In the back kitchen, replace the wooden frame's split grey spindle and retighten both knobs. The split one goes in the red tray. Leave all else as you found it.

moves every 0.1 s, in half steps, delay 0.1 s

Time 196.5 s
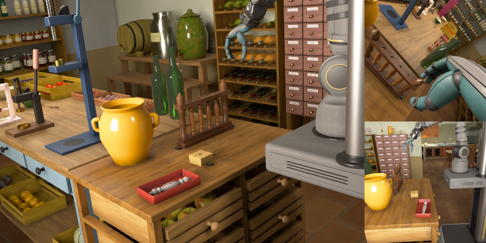C517 R544553597499600500427499568039t512513604i518565606m504565605e599491512

hold
hold
hold
hold
hold
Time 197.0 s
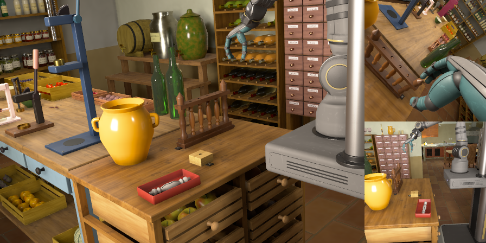C517 R544553597499600500427499568039t512513604i518565606m504565605e598491512

hold
hold
hold
hold
hold
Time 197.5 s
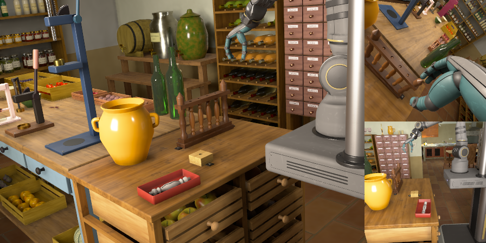C517 R544553597499600500427499568039t512513604i518565606m504565605e598491512

hold
hold
hold
hold
hold
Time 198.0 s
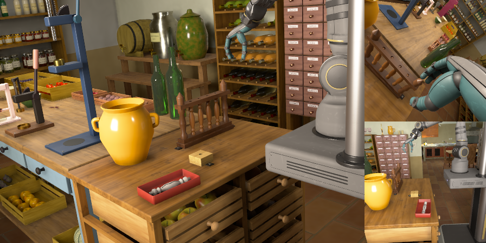C517 R544553597499600500427499568039t512513604i518565606m504565605e598491512

done
